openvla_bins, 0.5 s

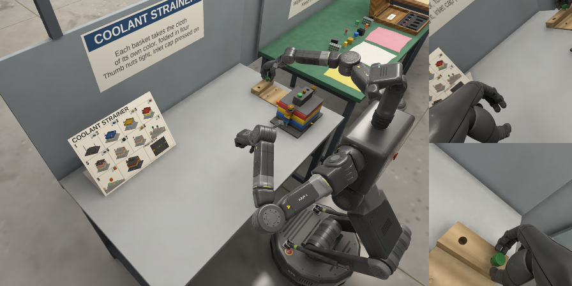R 317 -386 1844, 0 66 75, -73 -51 45, 30, tips 15 24 125, 23 69 125, 6 69 125, -10 40 66, -21 39 59. L 146 20 1349, 7 62 79, 60 60 -52, 28, tips 15 -25 124, 24 -68 125, 6 -69 125, -10 -40 66, -22 -39 59. Base. Camera 1188, 0 -66 -75

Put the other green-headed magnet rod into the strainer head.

129 128 128 128 128 128 42 128 135 129 128 123 128 128 122 128 128 128 128 128 128 128 128 128 128 128 128 128 76 128 128 128 128 128 128 128 128 128 128 128 128 128 128 128 128 128 128
